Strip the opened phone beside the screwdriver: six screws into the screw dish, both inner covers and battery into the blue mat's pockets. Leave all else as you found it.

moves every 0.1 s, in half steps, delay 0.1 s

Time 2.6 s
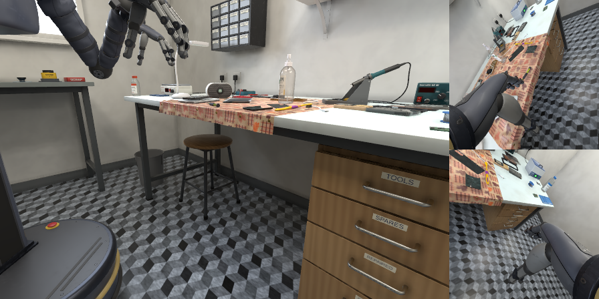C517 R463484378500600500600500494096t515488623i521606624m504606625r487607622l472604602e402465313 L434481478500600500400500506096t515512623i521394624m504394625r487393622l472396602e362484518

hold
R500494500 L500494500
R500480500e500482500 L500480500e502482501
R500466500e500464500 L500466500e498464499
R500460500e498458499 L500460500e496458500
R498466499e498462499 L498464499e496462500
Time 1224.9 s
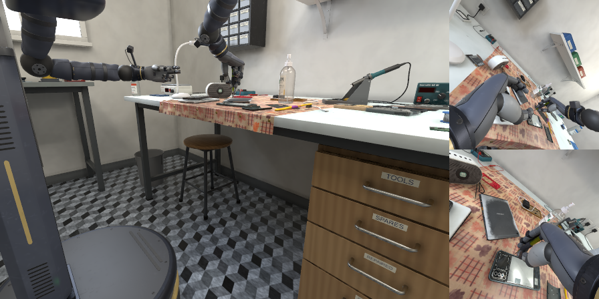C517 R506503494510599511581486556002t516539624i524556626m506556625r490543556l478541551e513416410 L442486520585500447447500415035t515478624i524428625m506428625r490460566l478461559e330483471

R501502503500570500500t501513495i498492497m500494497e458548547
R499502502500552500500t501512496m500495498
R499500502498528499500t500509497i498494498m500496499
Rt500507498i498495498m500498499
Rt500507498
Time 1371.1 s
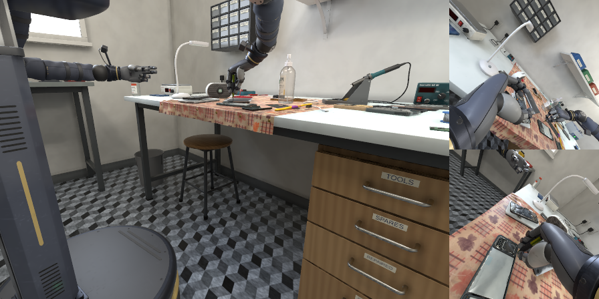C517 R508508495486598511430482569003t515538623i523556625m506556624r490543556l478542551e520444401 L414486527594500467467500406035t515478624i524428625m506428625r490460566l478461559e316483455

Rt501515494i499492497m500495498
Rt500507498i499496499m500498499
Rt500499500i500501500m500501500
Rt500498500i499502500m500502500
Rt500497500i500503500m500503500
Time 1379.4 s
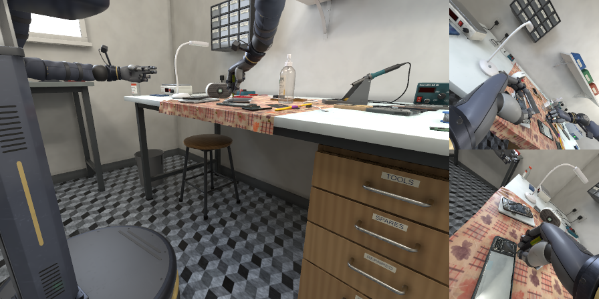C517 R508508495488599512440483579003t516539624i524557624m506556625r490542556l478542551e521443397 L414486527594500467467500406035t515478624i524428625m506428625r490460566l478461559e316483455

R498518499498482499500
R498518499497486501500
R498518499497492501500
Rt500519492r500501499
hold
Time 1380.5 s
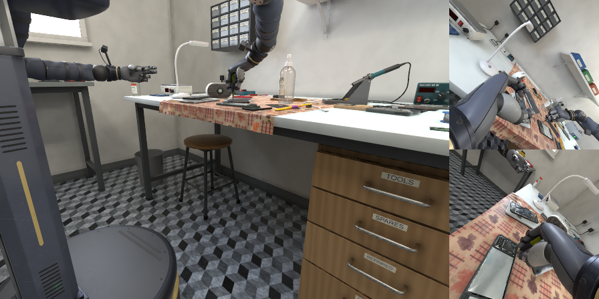C517 R508508495486598511430483569004t515537624i524557625m506556625r490543556l478542551e520444402 L414486527594500467467500406035t515478624i524428625m506428625r490460566l478461559e316483455

Rt500497500i500504500m500504500
Rt500496500i500505500m500506500r500500501
Rt500492499i500507500m500508500r500499502l500499501
Rt500494500i500504501r500498506l501498505
Rr500499504l500498504
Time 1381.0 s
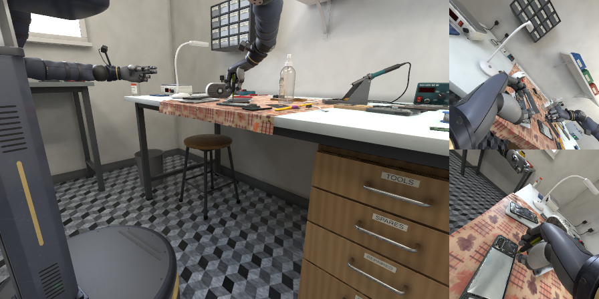C517 R508508495486598511430482569019t515530624i524564625m506564625r490542557l478541551e520444402 L414486527594500467467500406035t515478624i524428625m506428625r490460566l478461559e316483455

Rr500499506l501498504
R500520496497504501500r500499505l501498503
R500520496498520499500
R500520493498538499500l500500502e514492459
R498520492497548501500r500500501e517484459
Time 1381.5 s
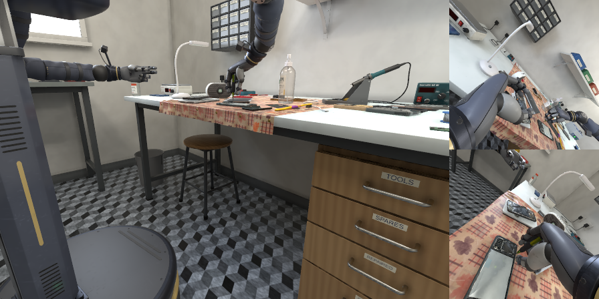C517 R508508495488598513437482576023t515528625i524565626m506566625r490540565l479538557e520444399 L414486528594500467467500406035t515478624i524428625m506428625r490460566l478461559e316483455

R500520493497552501500i500501500e518472469
R499520494497550501500l500501501
R499520494497544501500
R496520495497538501500e508476498
R496520495497534501500e502498494
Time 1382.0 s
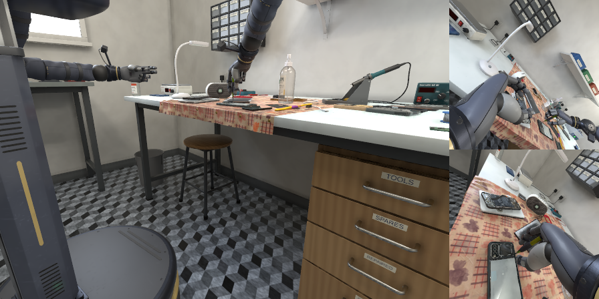C517 R508508495494598516476483596023t515528625i524566626m506566625r490540566l479539559e525435392 L414486527594500467467500406035t515478624i524428625m506428625r490460566l478461559e316483455

R494520494497532501500e494528484
R496520495497534501500e485556476
R499522494497546501500e472580473
R500522496497558501500e464590479
R499520497498570499500
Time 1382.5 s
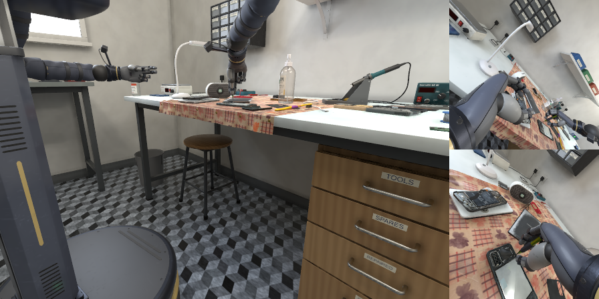C517 R507508495500598518512483598023t515528625i524566626m506566625r490540566l479539559e523443387 L414486527594500467467500406035t515478624i524428625m506428625r490460566l478461559e316483455

R501520498498578499500
R500520500497584501500
R498520499497584501500
R497520501497584501500e442550567
R499520502497584501500e440540578
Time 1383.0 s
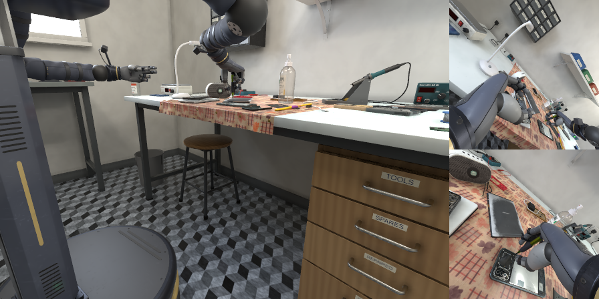C517 R507508495511598514575482564023t515528625i524566626m506566625r490540566l479539559e511462394 L414486527594500467467500406035t515478624i524428625m506428625r490460566l478461559e316483456

R499520502497578501500e440530575
R498520499496562500500
R499520497496542500500
R499520497497520501500
hold
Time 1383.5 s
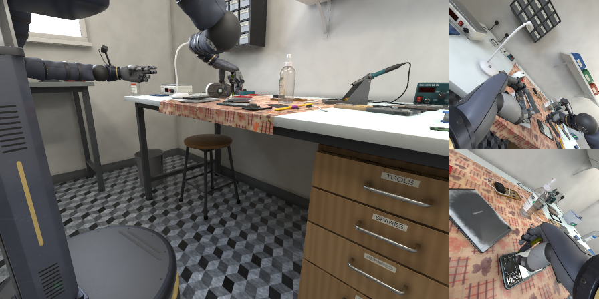C517 R506508495517598506597482514023t515528625i524566626m506566625r490540566l479539559e498468411 L414486528594500467467500406035t515478624i524428625m506428625r490460566l478461559e316483455

hold
hold
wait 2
Rt500506500i500494500m500495500
hold
Ri499494500
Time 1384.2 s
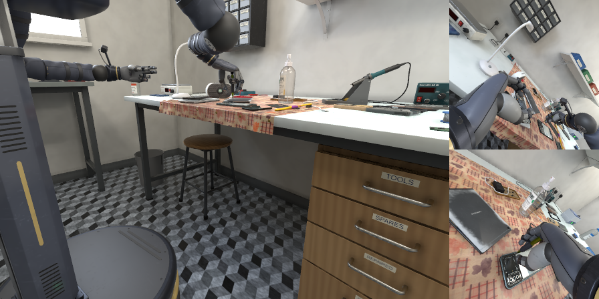C517 R506508495517598506597482513018t515530625i524563626m506564625r490540566l479539559e497469412 L414486527594500467467500406035t515478624i524428625m506428625r490460566l478461559e316483455

Rt500505500i499494500m500495500
Rt500505500i500495500m500495500
Rm500495500
Rt500504498i500497498m500499499
Rt501511495i498494497m500497497r500500498l500500498
R502520497496498502500t502515494i498493497m500496497r500500497l501500497
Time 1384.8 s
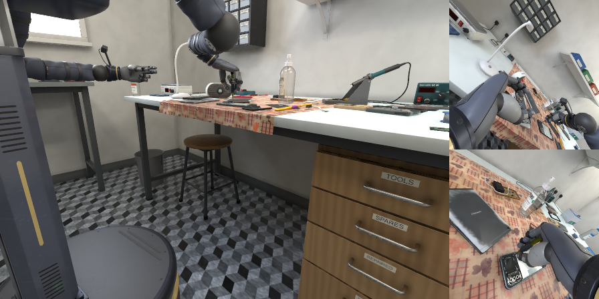C517 R506508495517598506597482513006t515536625i524557626m506558625r490540566l479539559e497469412 L414486527594500467467500406035t515478624i524428625m506428625r490460566l478461559e316483455

R502518497496492502500t502516494i498492497m499494497
R502518497499486502500t502517494i498491497r500500497l501501497
R503520495499482502500i498490496m499493497r500500497
R502520494497478501500t503518493l500500498
R502520494497474501500r500500497l500500498
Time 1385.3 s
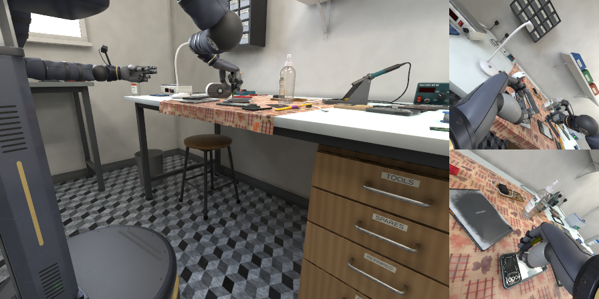C517 R506508495516598507596482523004t515537624i524556625m505556624r490540561l479540555e499468409 L414486527594500467467500406035t515478624i524428625m506428625r490460566l478461559e316483455

R503520495497470501500m500495498l500500498
R504520493496466502500
R504520493498462503500t502518493r500501498l500501498e532486458
R504520493499458502500e533482457
R504520493497458501500e530480457
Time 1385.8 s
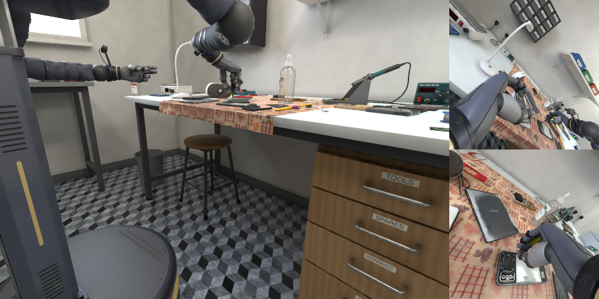C517 R506508495514598512585482550003t515538624i524556625m505555624r491540558l479540552e506466400 L414486527594500467467500406035t515478624i524428625m506428625r490460566l478461559e316483455

R504520493497458501500r499501499l500501499
R503520495497458501500
R505520496497458501500
R506520494497456501500r500501499
R506520494499456502500
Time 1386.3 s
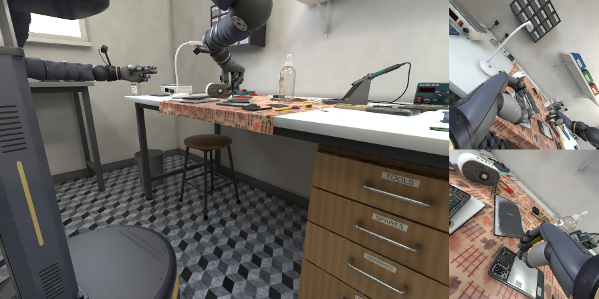C517 R506508495509598516558482579003t515538624i524556625m505555624r490542556l478542551e513459391 L414486527594500467467500406035t515478624i524428625m506428625r490460566l478461559e316483455

R505520496499458502500
R505520496496458502500
R505520496496458502500
R505520496497458501500e523458498
R505520496497458501500
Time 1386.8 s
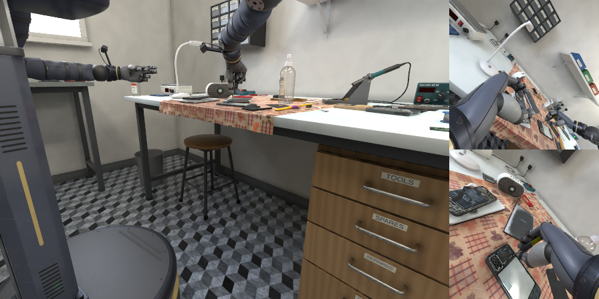C517 R507508494502598518522482596003t515538624i524556625m505555624r490542556l478542551e520450386 L414486527594500467467500406035t515478624i524428625m506428625r490460566l478461559e316483455

R505520496497458501500
R505520496497458501500
R505520496497460501500t500517493r500501500
R507520497497462501500
R506520499497462501500e491524511
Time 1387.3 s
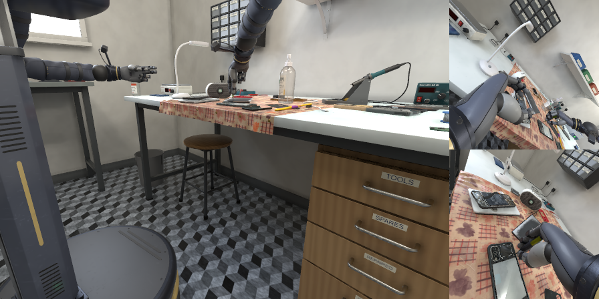C517 R507508494496598517483482597002t515538624i524556625m505555624r490543556l478542551e525437390 L414486527594500467467500406035t515478624i524428625m506428625r490460566l478461559e316483455

R504520498497460501500e484544511
R504520498497458501500
R503520499499460502500
R503520499497466501500
R503520499498470499500
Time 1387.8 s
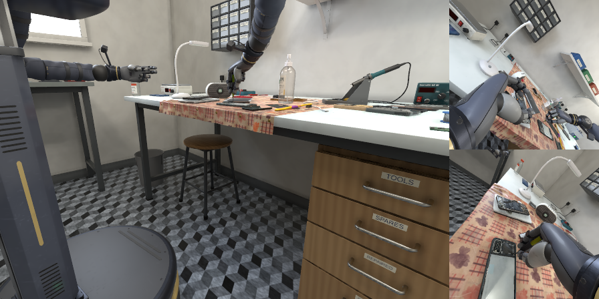C517 R508508494489598514449482584002t515538623i524556625m505556624r490543556l478542551e522442394 L414486527594500467467500406035t515478624i524428625m506428625r490460566l478461559e316483455

R501520498498474499500
R501520498497478501500
R503520499497482501500
R501518498500486500500
hold
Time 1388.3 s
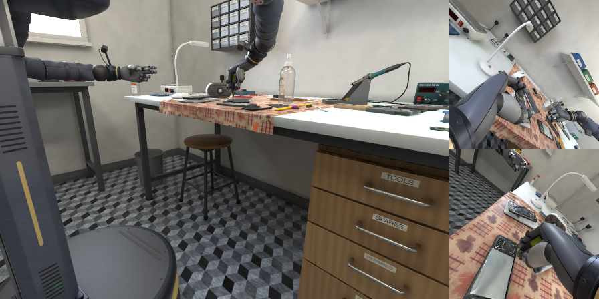C517 R508508495486598511432483571002t515538623i524556625m505556624r490543556l478542551e520444400 L414486527594500467467500406035t515478624i524428625m506428625r490460566l478461559e316483455

hold
hold
Rt500512496i498493498m500497499
Rt500503500i500498500m500499500
Rt500499500i500501500m500501500
Rt500498500i500503500m500503500
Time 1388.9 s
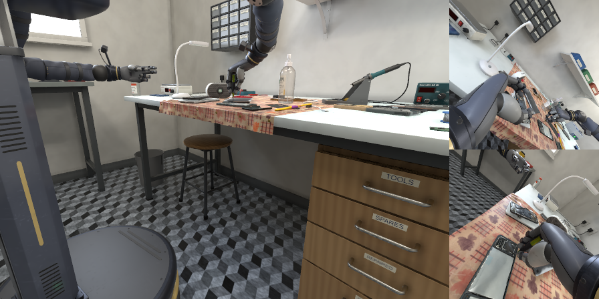C517 R508508495486598511430482569004t515537624i524556625m505556624r490543556l478542551e520445401 L414486527594500467467500406035t515478624i524428625m506428625r490460566l478461559e316483455

Rt500497499i500504499m500504500
Rt500495499i500506499m500506500r500499501l500500501
Rt500493500i500507500m500506501r500498503l500499503
Rm501505501r500499503l501497504
Rm501503501r500498506l500499504
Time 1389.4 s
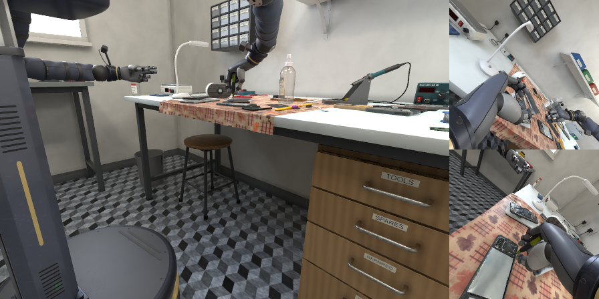C517 R508508495486598512430482569018t515530624i524564625m505563625r490542558l478541552e520445401 L414486528594500467467500406035t515478624i524428625m506428625r490460566l478461559e316483455

Rm501502500r500500504l500499503
R500520496496506500500r500499503l500500502
R500520496496522500500m500501500r500500502l501500502
R500520496498538499500r500500502
R499520494498548499500r500500502l500500502e515484458
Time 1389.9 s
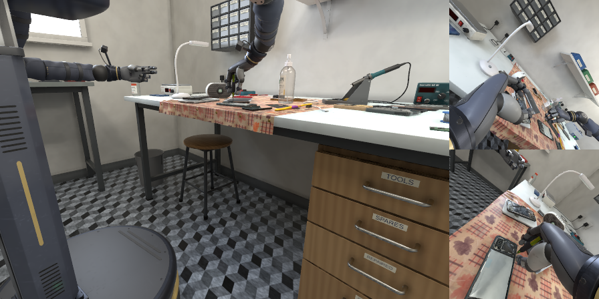C517 R508508495488598512438483576023t515528624i524565625m506566625r490541563l479539557e520444399 L414486528594500467467500406035t515478624i524428625m506428625r490460566l478461559e316483455

R498520492497554501500r500500502l500500502e520468465
R498520492497552501500e520460477
R497520493497544501500e514466490
R496520495497538501500e505486492
R496520495497536501500
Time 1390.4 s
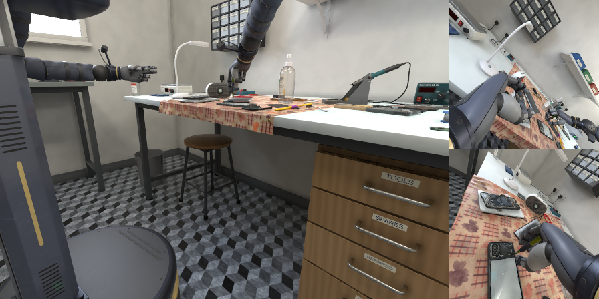C517 R508508495494598516478483596023t515528624i524565625m506566625r490541566l478540559e525435391 L414486528594500467467500406035t515478624i524428625m506428625r490460566l478461559e316483456

R496520495499534502500e489540481
R496522495497540501500e477572473
R498522496497554501500e463590476
R499520497497566501500
R502520497497574501500
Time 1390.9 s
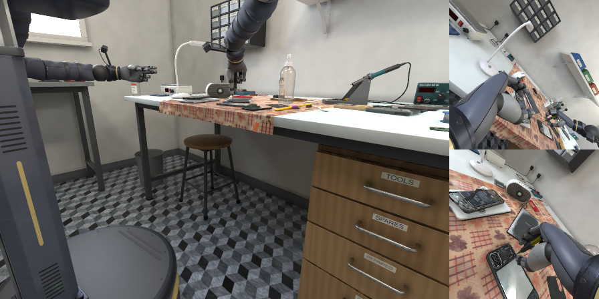C517 R506508495501598518518482597023t515528624i524565625m506566625r490541566l478540559e521447386 L414486527594500467467500406035t515478624i524428625m506428625r490460566l478461559e316483455

R501520498498580499500
R498520499498584499500
R497520501497586501500e443556566
R499520502497584501500e441544576
R499520502497582501500e436536580
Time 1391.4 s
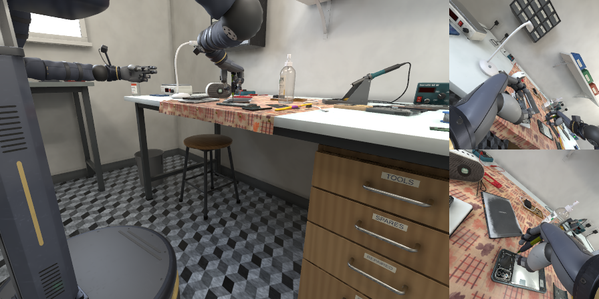C517 R507508495512598513580482557023t515528624i524565625m506566625r490541566l478540559e508464395 L414486527594500467467500406035t515478624i524428625m506428625r490460566l478461559e316483455

R497520501497570501500e443526570
R498520499496554500500
R501520498494530501500
R502520497496510502500
hold
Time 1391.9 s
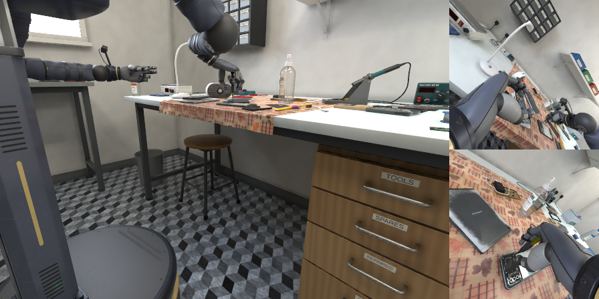C517 R506508496517598505597482514023t515528624i524565625m506566625r490541566l478540559e496470411 L414486528594500467467500406035t515478624i524428625m506428625r490460566l478461559e316483455

hold
hold
hold
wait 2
Rt500504500i500496500m500495500
hold
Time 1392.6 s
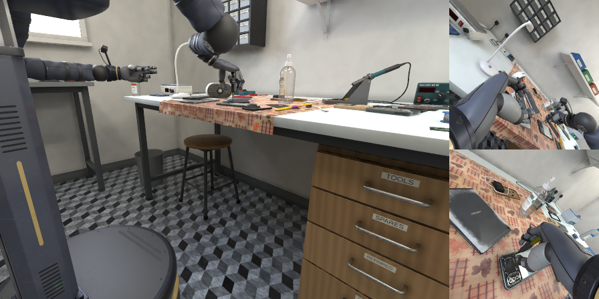C517 R507508495517598505597482514023t515528624i524565625m506566625r490541566l478540559e496470412 L414486527594500467467500406035t515478624i524428625m506428625r490460566l478461559e316483455

Ri500496500m500495500
Rt500503500i500496500m500495500
Rt500503500i500496500m500495500
Rt500503500i500496500m500496500
Rt500503500i500496500
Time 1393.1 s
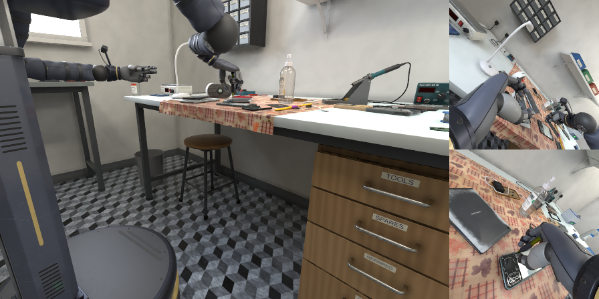C517 R507508495517598505597482514011t515533624i524559625m506558625r490541566l478540559e496470412 L414486527594500467467500406035t515478624i524428625m506428625r490460566l478461559e316483456

Rt500503500m500500499
Rt500502500i499500500m500499500
Rt500506498i499497499m500496498
Rt501513495i498493497m500492497r500500497l500500498
Rt502518493i498490496m499490495l501500497
R499520497497498501500
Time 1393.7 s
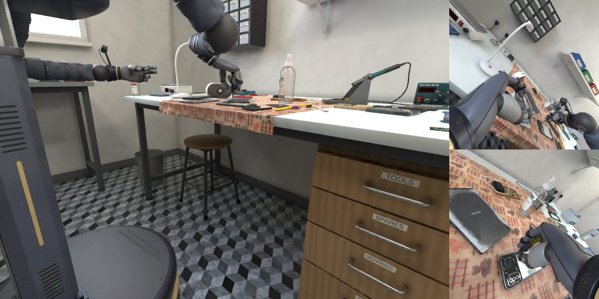C517 R507508495517598505597482514005t515536624i524557625m506556625r490541565l478540559e496470412 L414486527594500467467500406035t515478624i524428625m506428625r490460566l478461559e316483456

R499518497497494501500r500500497l501501498
R500518496499488502500m500492497l500500498
R500520496498482503500r500500497l500500498
R500520496498478503500m500493497r500500497l500500498
R500518496497472501500
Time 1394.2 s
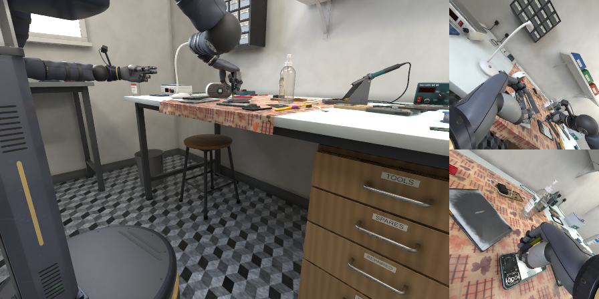C517 R507508495517598507596482522003t515537623i524556625m506554625r490541561l479540555e498469409 L414486527594500467467500406035t515478624i524428625m506428625r490460566l478461559e316483456

R500520496497468501500r500501497l500501498
R500520496498464503500
R502518494498462503500e530486460
R502520494499460502500t501517494r499501499l500501499e532482458
R500520496497458501500
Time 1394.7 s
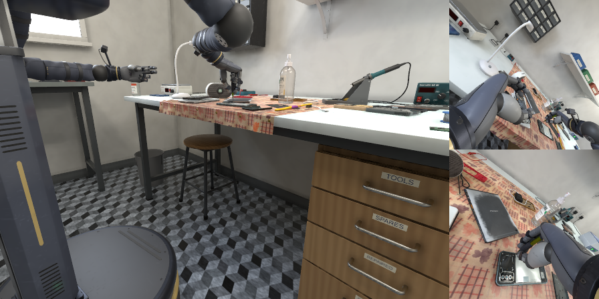C517 R507508495514598511585482550003t516537623i524556625m506554625r491541557l478541552e505467400 L414486527594500467467500406035t515478624i524428625m506428625r490460566l478461559e316483456

R500518496496456502500
R503520495498456503500
R503520495499458502500
R502520494497458501500
R503520495497456501500
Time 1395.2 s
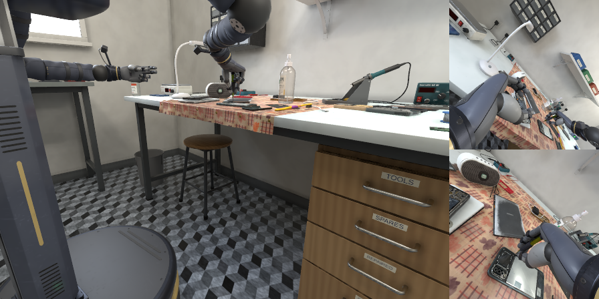C517 R507508495509598516558482579003t516537624i524556625m506554625r490542556l478542551e513461390 L414486527594500467467500406035t515478624i524428625m506428625r490460566l478461559e316483456

R503520495498456503500
R503520495498458503500e523464486
R502520497497458501500e523460494
R502520497497458501500t500516493i498490496r500501499
R502520497496458502500
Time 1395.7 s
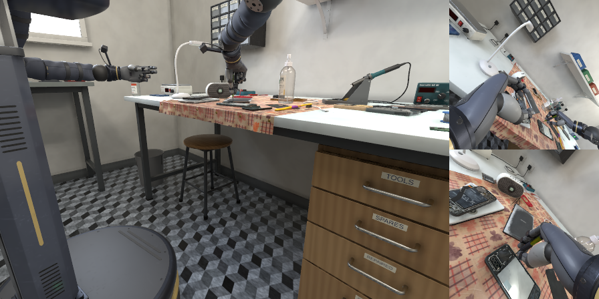C517 R507508495503598518522482596003t516537624i524556625m506554625r490542556l478542551e519451386 L414486527594500467467500406035t515478624i524428625m506428625r490460566l478461559e316483455

R502520497496456502500
R503520495496458502500
R503520495497460501500
R503520495497462501500
R505520496497460501500
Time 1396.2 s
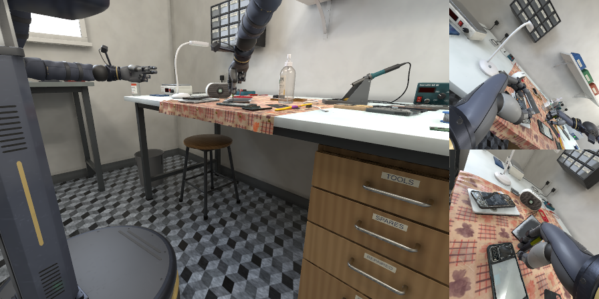C517 R507508495496598517483482597003t515537623i524556625m506554625r490543556l478542551e525438389 L414486528594500467467500406035t515478624i524428625m506428625r490460566l478461559e316483455

R504520498497458501500
R502520497497458501500
R502520497497462501500
R502520497497466501500
R502520497497470501500
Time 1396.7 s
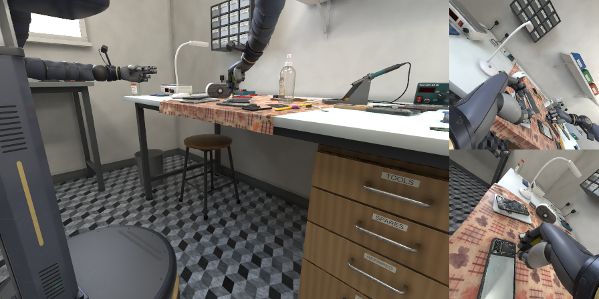C517 R508508495490598514449483584003t515537623i524556625m506554625r490543556l478542551e522442394 L414486527594500467467500406035t515478624i524428625m506428625r490460566l478461559e316483455

R501520498497474501500
R501520498497478501500
R502518497497482501500
R500518496497488501500
R499520497498494499500
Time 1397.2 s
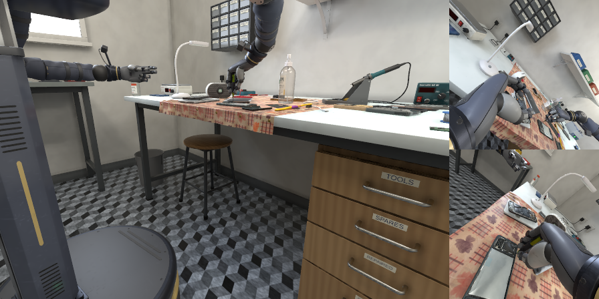C517 R508508495487598512431482571003t515537623i524556625m506554625r490543556l478542551e520444400 L414486527594500467467500406035t515478624i524428625m506428625r490460566l478461559e316483455

hold
hold
Rt499516494i498491497
hold
hold
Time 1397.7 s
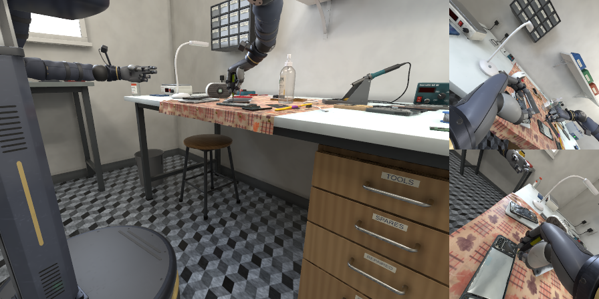C517 R508508495487598512430482569003t515537623i524555625m506554625r490543556l478542551e520444401 L414486527594500467467500406035t515478624i524428625m506428625r490460566l478461559e316483455

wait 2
Rt500513496i498494498m500495498
Rt500504499i499498499m500498499
Rt500499500i500501500m500501500
Rt500498500i500502500m500502500
Rt500497500i500503500m500504500
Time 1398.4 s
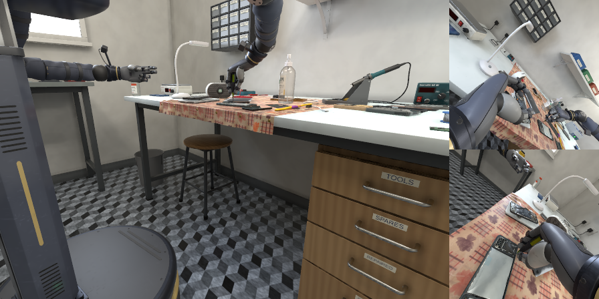C517 R508508495487598512430482569006t515535624i524557625m506555625r490543556l478542551e520444401 L414486527594500467467500406035t515478624i524428625m506428625r490460566l478461559e316483455

Rt500496500i500504500m500504500
Rt500493500i500508500m500510500r500498504l501498502
Rt500495500r500499504l500499503
Rm501506500r500498507l501498506
hold
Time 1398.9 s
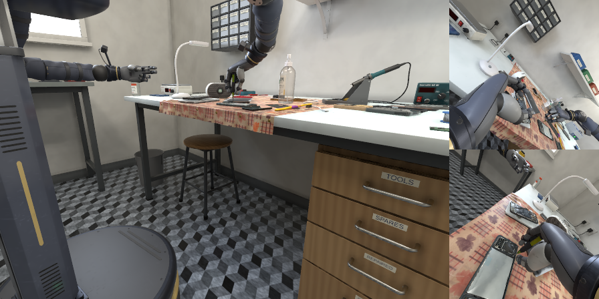C517 R508508495487598512430482569022t515528624i524565625m506565625r490541559l478540554e520444401 L414486527594500467467500406035t515478624i524428625m506428625r490460566l478461559e316483455

R500520496497502501500r500500504l500500503
R502520494497518501500r500500502l500500502
R502520494497536501500r500500502l500500502
R500520493497548501500e517486459
R499520494498552499500r500500501e520470465
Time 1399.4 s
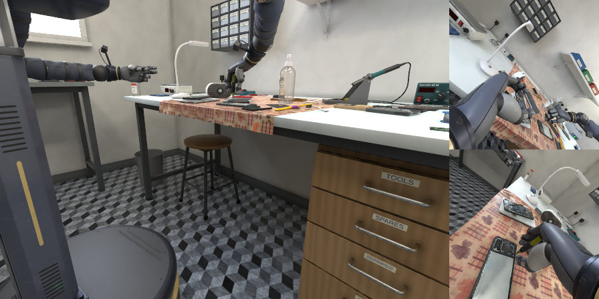C517 R508508495488598514444482581023t515528624i524566625m507566625r490541565l478539559e521444397 L414486527594500467467500406035t515478624i524428625m506428625r490460566l478461559e316483455

R499520494498550499500r500500501e519462479
R497520493497544501500e514464490
R497520493497538501500e508478495
R497520493497536501500e501500491
R496520495497534501500e494528484
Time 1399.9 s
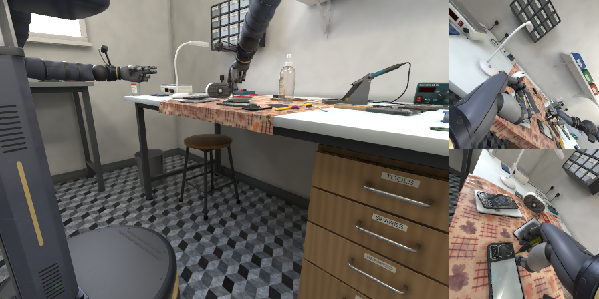C517 R508508495495598517482482597023t515528624i524566625m507566625r490540566l478539559e526434391 L414486528594500467467500406035t515478624i524428625m506428625r490460566l478461559e316483455

R496520495497536501500e482560476
R498522496497548501500e468588472
R500522496497562501500e460592481
R500520496497570501500e457582501
R501520498497578501500e453574522
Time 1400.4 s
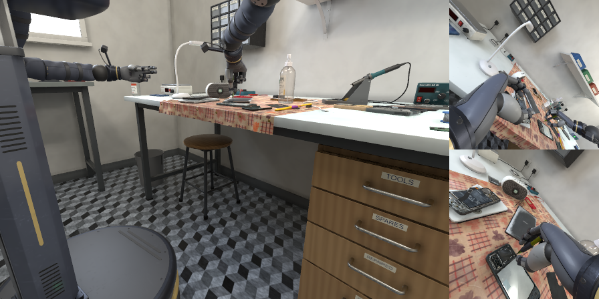C517 R507508495502598517526482595023t515528624i524566625m507566625r490540566l478539559e520449386 L414486527594500467467500406035t515478624i524428625m506428625r490460566l478461559e316483455

R500520500498584499500e449566543
R497520501498586499500e446558558
R497520501497584501500
R499520502497584501500
R497520501497576501500
